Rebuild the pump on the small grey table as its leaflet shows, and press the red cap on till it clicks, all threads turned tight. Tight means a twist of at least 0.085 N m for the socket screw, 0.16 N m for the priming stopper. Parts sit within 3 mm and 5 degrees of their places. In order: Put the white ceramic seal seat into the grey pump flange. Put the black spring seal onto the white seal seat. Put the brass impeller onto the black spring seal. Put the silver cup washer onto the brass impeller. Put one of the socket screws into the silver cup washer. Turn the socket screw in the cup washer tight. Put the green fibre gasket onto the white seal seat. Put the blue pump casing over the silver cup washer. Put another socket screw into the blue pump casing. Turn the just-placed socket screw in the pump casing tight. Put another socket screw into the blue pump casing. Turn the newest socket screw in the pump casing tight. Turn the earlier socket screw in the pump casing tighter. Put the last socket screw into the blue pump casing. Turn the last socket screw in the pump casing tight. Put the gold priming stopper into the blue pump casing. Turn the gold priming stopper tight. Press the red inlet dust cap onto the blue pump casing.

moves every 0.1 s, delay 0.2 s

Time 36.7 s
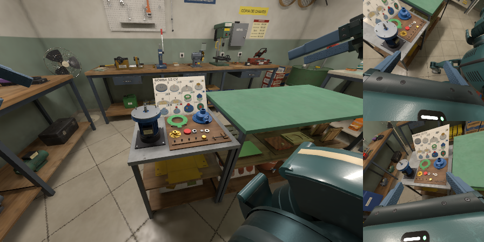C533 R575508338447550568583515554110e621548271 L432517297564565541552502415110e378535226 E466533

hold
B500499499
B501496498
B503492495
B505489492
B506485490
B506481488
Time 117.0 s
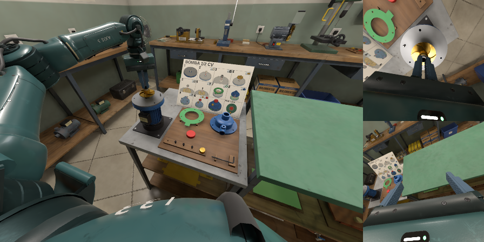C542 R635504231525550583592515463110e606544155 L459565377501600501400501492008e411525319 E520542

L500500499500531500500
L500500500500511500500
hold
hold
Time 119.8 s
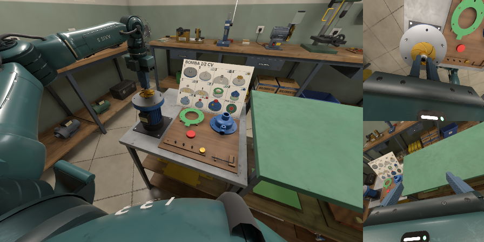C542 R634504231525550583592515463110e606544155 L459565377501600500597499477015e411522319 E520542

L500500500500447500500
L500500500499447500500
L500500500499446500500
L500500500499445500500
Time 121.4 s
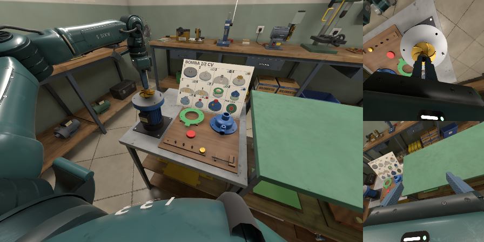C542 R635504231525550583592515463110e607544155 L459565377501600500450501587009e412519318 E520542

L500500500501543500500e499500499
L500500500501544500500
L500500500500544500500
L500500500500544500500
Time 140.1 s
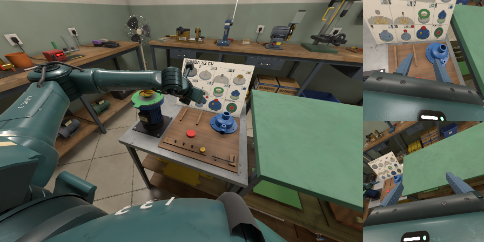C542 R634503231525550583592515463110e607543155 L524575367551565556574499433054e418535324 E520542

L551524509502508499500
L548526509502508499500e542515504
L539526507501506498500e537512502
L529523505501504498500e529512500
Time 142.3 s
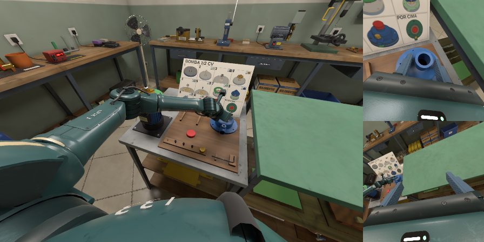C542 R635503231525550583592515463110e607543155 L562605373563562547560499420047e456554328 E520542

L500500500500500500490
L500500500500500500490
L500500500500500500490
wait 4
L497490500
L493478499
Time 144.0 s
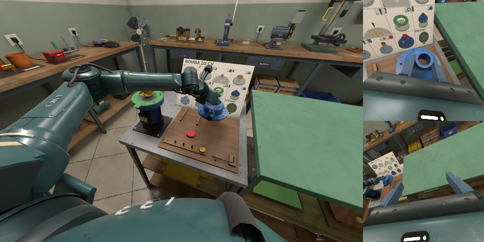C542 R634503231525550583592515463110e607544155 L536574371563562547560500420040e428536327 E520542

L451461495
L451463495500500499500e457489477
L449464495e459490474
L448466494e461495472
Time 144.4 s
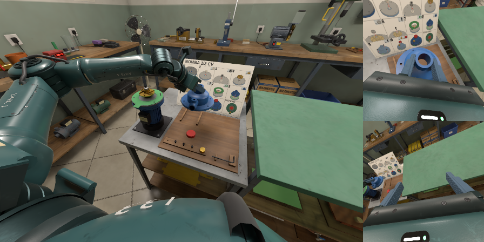C542 R635503231525550583592515463110e607544155 L515559368563562547560499420040e409530319 E520542

L447468494e461500469
L447471495e464504468
L445474495e468506467
L445479495e471506466
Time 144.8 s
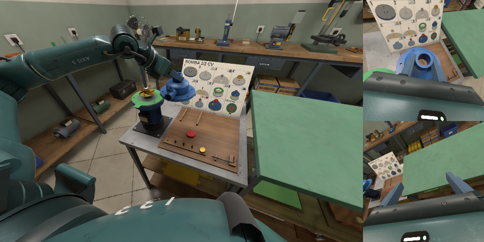C542 R635504231525550583592515463110e607544155 L491546366563562547560499420040e392530305 E520542

L450486495
L458495496
L471502497
L483505498
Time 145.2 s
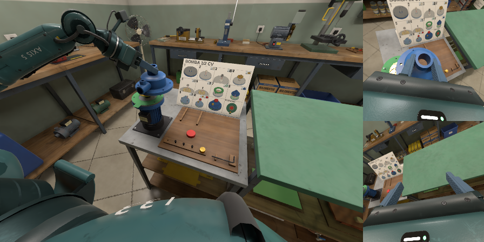C542 R635503231525550583592515463110e607544155 L470541364562562547560500420040e382533292 E520542

L493503499
hold
L500498500500500499500
hold
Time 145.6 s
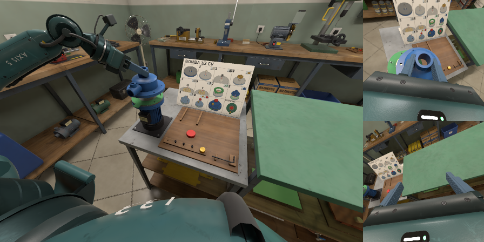C542 R634503231525550583592515463110e607544155 L466543363562562547560500420040e379535289 E520542

hold
L497497507
L494497516
L492499521
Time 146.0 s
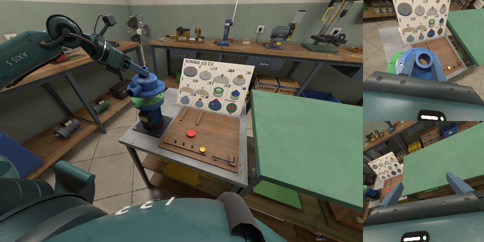C542 R634503231525550583592515463110e607544155 L465542365563562547561499420040e380535289 E520542

L491501522501501500500
L492506521
L493513518500500501500
L495519512
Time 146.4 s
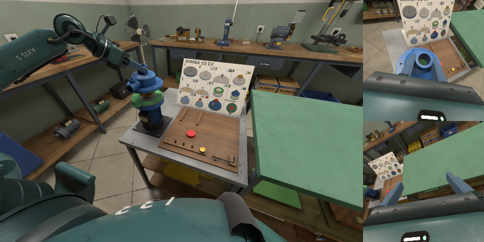C542 R634503231525550583592515463110e607544155 L462543373563562547560500420040e381534292 E520542

L497520506
L498518502
L499512500
L500505499
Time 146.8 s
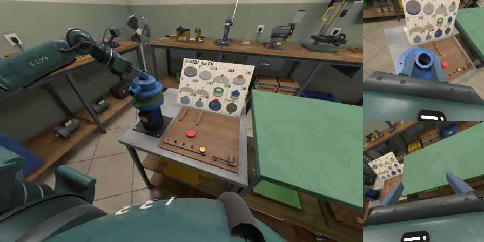C542 R635503231525550583592515463110e607544155 L460553378563562547560500420040e382535293 E520542

hold
hold
hold
hold
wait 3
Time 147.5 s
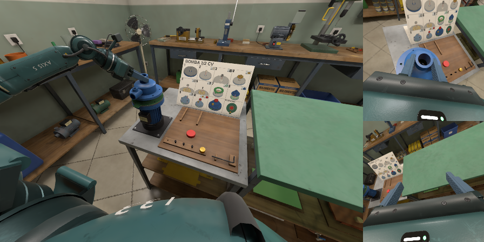C542 R634503231525550583592515463110e607544155 L460555378563563547560500420040e382536293 E520542

hold
L500500499
L500502499
L500502500
L499502500
L500502499
L500502499
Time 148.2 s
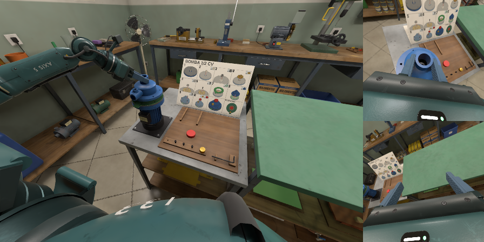C542 R634503231525550583592515463110e607544155 L460556378563562547560500420040e382536292 E520542

L500503499
L500504500
L499506500
L500507500499500500500
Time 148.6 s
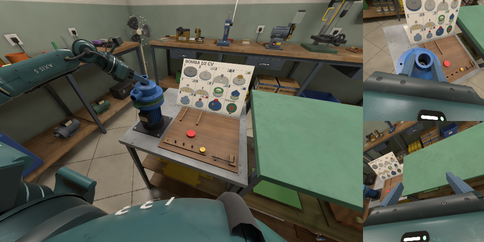C542 R635503231525550583592515463110e607544155 L460557378563562547560501420040e381536292 E520542

L500499500500500500500
L500499501
hold
hold
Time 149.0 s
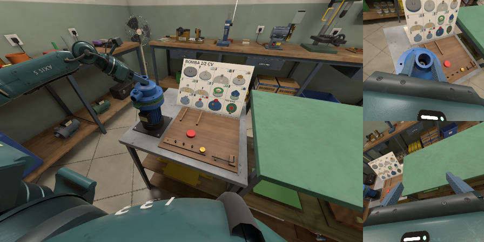C542 R634503231525550583592515463110e607544155 L460557378563561548559502419040e381536292 E520542

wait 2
L500496500
L500492500
L500488500
L500487499
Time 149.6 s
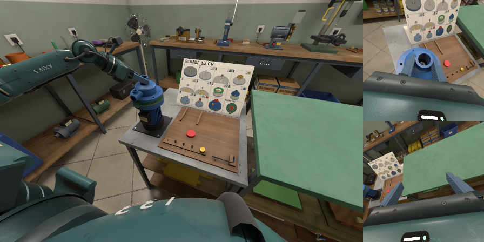C542 R635503231525550583592515463110e607544155 L460557378563562547559501420040e381536292 E520542

L501482495
L504478489
L508477478
L510480469
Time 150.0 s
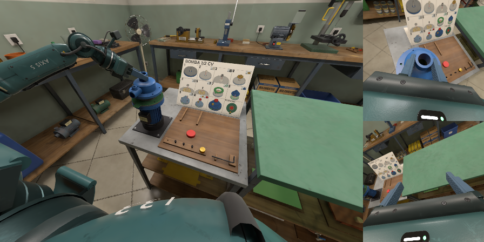C542 R634503231525550583592515463110e607544155 L461550377563562547560501420040e381535292 E520542

L509485472
L507491479
L504496489
hold
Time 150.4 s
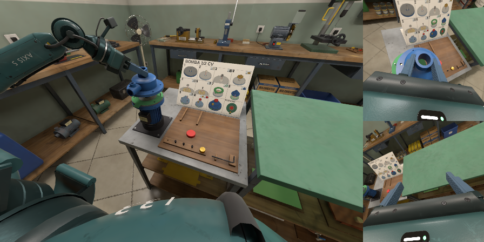C542 R634503231525550583592515463110e607544155 L464543366563562548560502420040e379535289 E520542

hold
hold
hold
L497497510
L494497520
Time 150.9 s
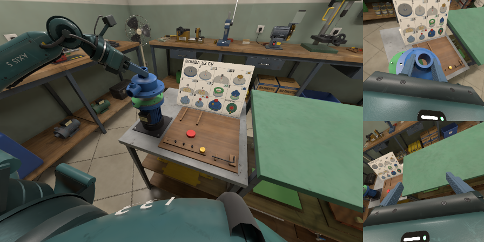C542 R634503231525550583592515463110e607544155 L465543364563562548560501420040e379535288 E520542

L492501526499500499500
L491507526
L492516520499500500500
L495523513
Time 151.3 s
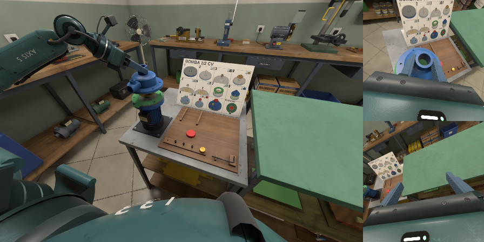C542 R634503231525550583592515463110e607544155 L462544374563562547559500419040e382535293 E520542

L498522507
L499517502
L499508499
hold
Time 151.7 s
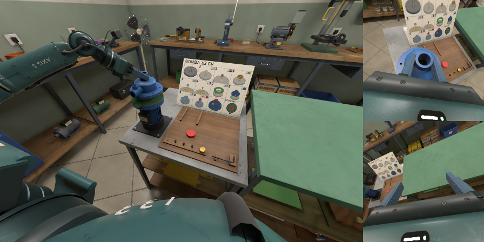C542 R634503231525550583592515463110e607544155 L461554378563562546559499420040e382536293 E520542

hold
L500498499
L500500499
L500502499
L499503499
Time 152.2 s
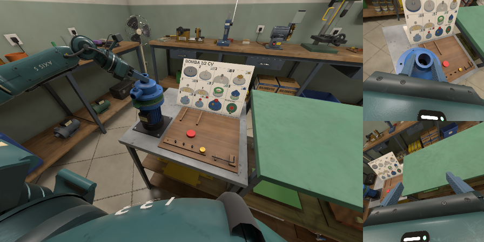C542 R634503231525550583592515463110e607544155 L461555378563562546559500420040e382536293 E520542

L499502499
L500501499
L500502500
L500504500
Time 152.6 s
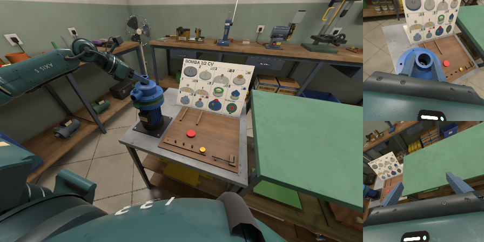C542 R634503231525550583592515463110e607544155 L461557378563562547559500420040e382537293 E520542

L500505500
L500507500
L500508500
L500499501500500500500
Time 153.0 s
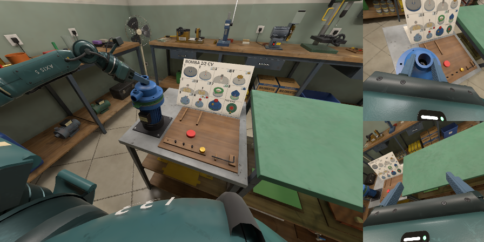C542 R634503231525550583592515463110e607544155 L461557378563561548559501420040e381537293 E520542

L500499501
hold
hold
hold
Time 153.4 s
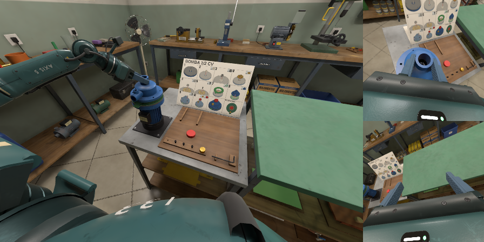C542 R634503231525550583592515463110e607544155 L461557378563562547559501419040e381537292 E520542

L500495500
L500492500
L500488500
L500487499
L501482495
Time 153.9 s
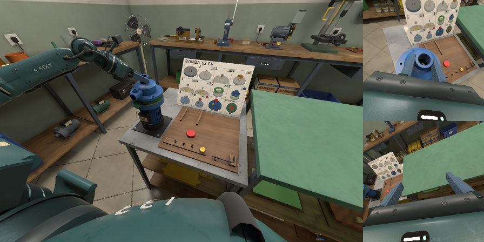C542 R634503231525550583592515463110e607544155 L460555378563562547559501420040e382537293 E520542

L503478489
L507477478
L510480470
L510486471
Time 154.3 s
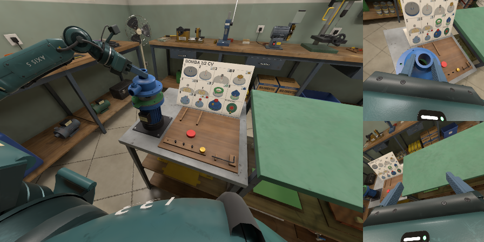C542 R634503231525550583592515463110e607544155 L461548375563562547559501420040e382536292 E520542

L507491479
L504496489
hold
hold
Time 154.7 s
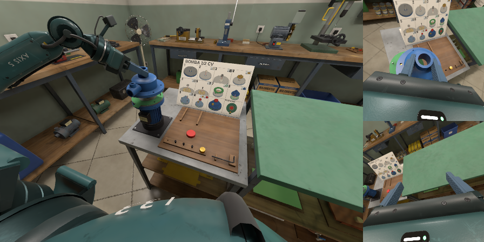C542 R634503231525550583592515463110e607544155 L465543364563562548559502420040e379536289 E520542

hold
L496497510
L493497520499500499500
L491501526
L490507526
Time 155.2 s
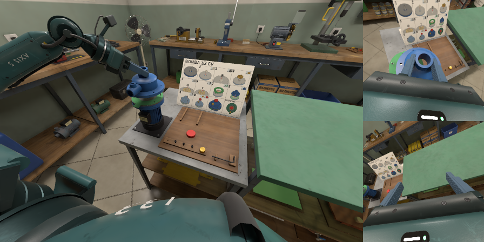C542 R634503231525550583592515463110e607544155 L464543367563562547559501420040e381535291 E520542

L492516520500500500500
L495523513
L498522506
L499517502
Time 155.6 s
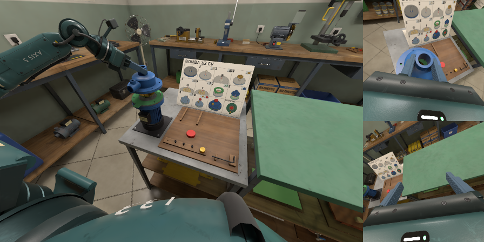C542 R634503231525550583592515463110e607544155 L461547376563562546559500419040e382536293 E520542

L499509499
hold
hold
hold
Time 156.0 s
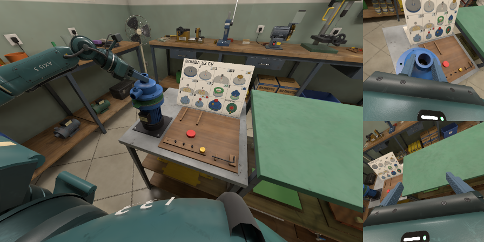C542 R635503231525550583592515463110e607544155 L460555378563562546559500419040e382537293 E520542

hold
L500500500
L500501500
L500502499
L500502499
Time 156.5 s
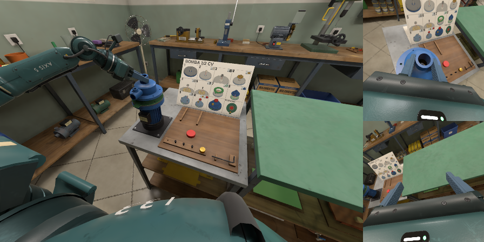C542 R634503231525550583592515463110e607544155 L460556378563562546559500419040e382537293 E520542

L500502499
L499502499
L499503499499500500500
L500505500
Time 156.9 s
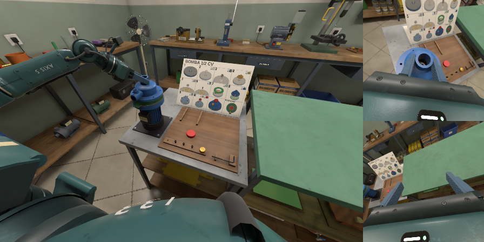C542 R634503231525550583592515463110e607544155 L460557378563562547559501419040e381537292 E520542

L500507500
L499508500
L499499501500500500500
L500499501
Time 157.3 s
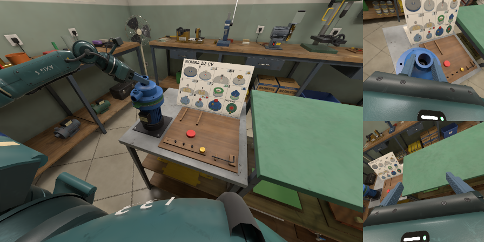C542 R634503231525550583592515463110e607544155 L460557378563561548559502419040e381538292 E520542

L500499501
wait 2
L500496500
L500492500
L500488500
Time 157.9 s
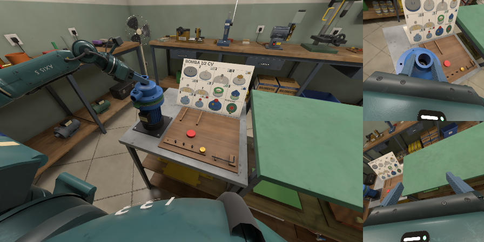C542 R635503231525550583592515463110e607544155 L460557378563561547559502419040e381537292 E520542

L500486499
L502482495
L504478489
L507477478
